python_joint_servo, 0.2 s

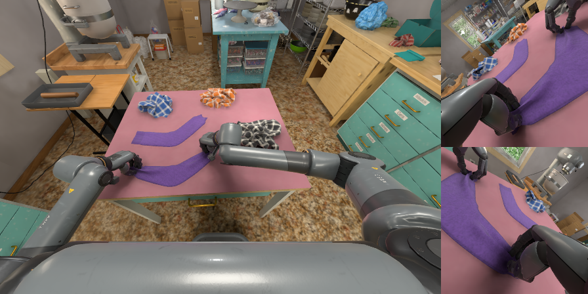R joints 47 39 -73 111 31 -56 41, 498 51 132, 1 -1 -100, 69 72 0, 8, tips 18 36 122, 25 59 123, 6 63 123, -14 61 121. L joints -29 43 6 132 41 -60 4, 410 361 132, 0 -1 -100, -98 22 -1, 11, tips 17 -35 122, 25 -61 123, 6 -64 124, -14 -61 121. Torso joints 635. Base. Head 0 54. Camera 121 -1 696, 58 0 -81, 0 -100 0
right.servo_j([0.814, 0.678, -1.269, 1.941, 0.538, -0.972, 0.723])
right.gripper.move(0.008)
right.move_thumb(0.018, 0.036, 0.122)
right.move_index(0.025, 0.059, 0.123)
right.move_middle(0.006, 0.063, 0.123)
right.move_ring(-0.014, 0.061, 0.121)
left.servo_j([-0.503, 0.749, 0.099, 2.297, 0.711, -1.039, 0.064])
left.gripper.move(0.011)
left.move_thumb(0.017, -0.035, 0.122)
left.move_index(0.025, -0.061, 0.123)
left.move_middle(0.006, -0.064, 0.124)
left.move_ring(-0.014, -0.061, 0.121)
torso.move(0.635)
base.move(0.000, 0.000, 0.000)
head.move(-0.001, 0.950)

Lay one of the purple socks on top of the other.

right.servo_j([0.814, 0.674, -1.274, 1.931, 0.543, -0.972, 0.720])
right.gripper.move(0.015)
right.move_thumb(0.017, 0.031, 0.124)
right.move_index(0.025, 0.062, 0.125)
right.move_middle(0.006, 0.064, 0.124)
right.move_ring(-0.014, 0.062, 0.121)
left.servo_j([-0.500, 0.749, 0.093, 2.287, 0.713, -1.041, 0.063])
left.gripper.move(0.016)
left.move_thumb(0.017, -0.030, 0.124)
left.move_index(0.025, -0.064, 0.125)
left.move_middle(0.006, -0.063, 0.124)
left.move_ring(-0.014, -0.062, 0.121)
base.move(0.000, 0.000, -0.001)
